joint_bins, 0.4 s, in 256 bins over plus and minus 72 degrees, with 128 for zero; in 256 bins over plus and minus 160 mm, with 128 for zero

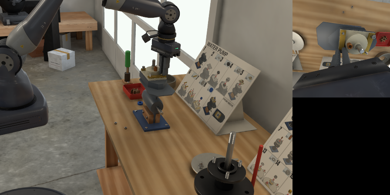R joints 23 47 55 0 78 147, 583 -217 237, -1 1 -100, -18 98 1, 9. Torso joints 501. Base. Camera -101 -1210 700, 47 77 -43, 86 -51 4

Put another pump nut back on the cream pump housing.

128 128 129 128 127 128 56 128 128 128 128
